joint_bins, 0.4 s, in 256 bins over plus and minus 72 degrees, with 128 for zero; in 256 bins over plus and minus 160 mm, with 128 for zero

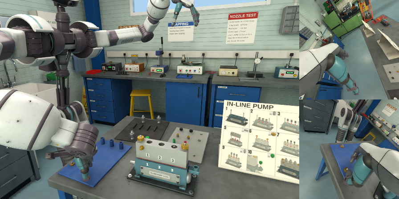R joints 89 71 -115 105 119 -64 -111, 407 -366 37, -2 2 -100, -61 79 3, 16, tips 24 32 133, 26 84 135, 9 54 93. L joints 106 61 -58 106 71 -105 52, 636 371 632, -1 0 -100, -96 -27 1, 119, tips 21 14 152, 30 -130 154, 6 -130 154. Torso joints 557. Base. Camera 873 -817 540, -36 88 -32, 93 37 -3

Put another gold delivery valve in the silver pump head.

123 125 128 124 128 131 125 35 128 128 128 128 128 128 128 128 128 128 128 128 128 128 128 128 255 128 128 128 128 128 128 128 128 128 128 128 128 128
